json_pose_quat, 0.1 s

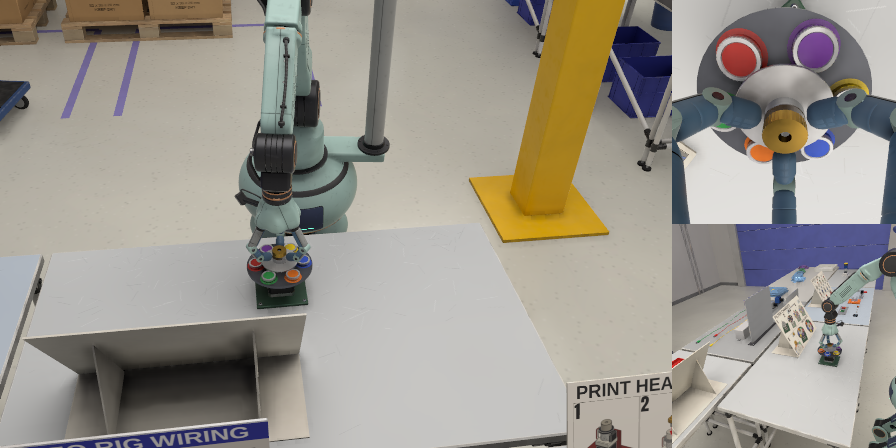R 410 -21 101, 0 0 -100, -50 86 0, 35, tips 0 -25 133, 22 13 132, -22 13 133. Base. Camera 1454 64 990, -79 2 -61, 1 100 2
{"arm": {"position": [0.410, -0.021, 0.101], "rotation": [0.001, 0.261, -0.965, 0.001], "gripper": 0.035, "thumb": [0.000, -0.025, 0.133], "index": [0.022, 0.013, 0.132], "middle": [-0.022, 0.013, 0.133]}, "base": [0.000, 0.000, 0.000]}

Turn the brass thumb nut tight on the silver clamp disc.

{"arm": {"rotation": [0.000, 0.502, -0.865, 0.001], "gripper": 0.025, "thumb": [0.000, -0.020, 0.133], "index": [0.018, 0.011, 0.132], "middle": [-0.017, 0.010, 0.133]}}
